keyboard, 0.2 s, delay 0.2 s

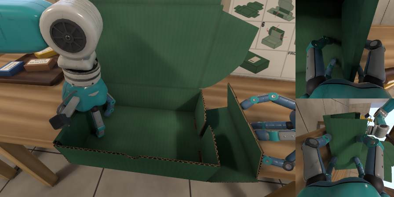R 191 221 158, -94 30 14, -10 -67 73, 81, tips 0 -49 123, 44 0 123, 0 46 123, -40 0 123. L -140 271 224, -18 98 2, -76 -12 -64, 74, tips 0 44 123, 42 0 123, 0 -43 123, -44 0 123. Base. Head 7 42. Camera 1051, 0 67 75, 100 0 0

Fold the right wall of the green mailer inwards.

R> a12 r5 w2 k1 l8 x28 thumb 0 10 -2 index -14 0 -4 middle 0 -14 -3 ring 14 0 -4 L> z7 index 1 0 0
